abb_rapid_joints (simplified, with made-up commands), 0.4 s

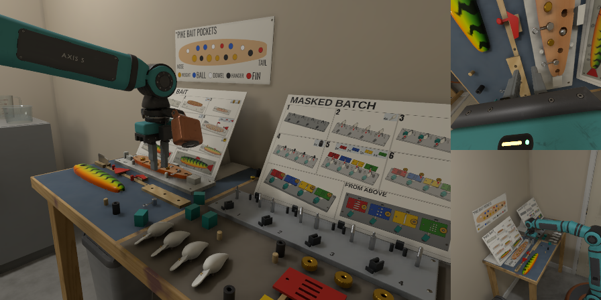R joints 55 6 96 0 78 82, 445 -539 70, 0 0 -100, 69 -73 1, 23. Base. Camera -267 -637 300, 96 -11 -26, -11 -99 3
MoveAbsJ [54.6,6.5,95.5,0.2,77.5,82.0], v10, fine, tool0;
g_MoveTo 23.5;
Set_base [0.0,0.0,0.0];

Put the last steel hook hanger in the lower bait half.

MoveAbsJ [61.8,2.2,102.2,-0.1,75.2,74.8], v300, fine, tool0;
Set_base [0.0,-0.2,0.0];
